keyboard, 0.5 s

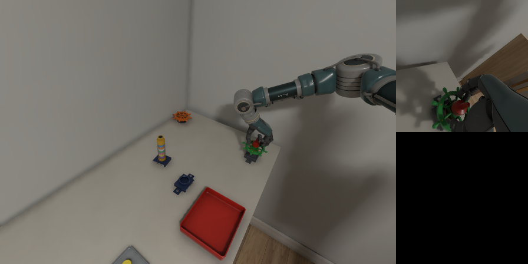R 287 481 592, -1 100 0, 100 1 -2, 45, tips 15 17 124, 24 76 125, 6 77 125, -10 40 64, -21 39 57. Base. Camera 567, 4 60 80, 100 -7 0

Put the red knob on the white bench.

> d1 s1 e64 x5 thumb 0 3 0 index -1 -2 0 middle 1 -2 0 ring 0 0 2 little 0 0 2
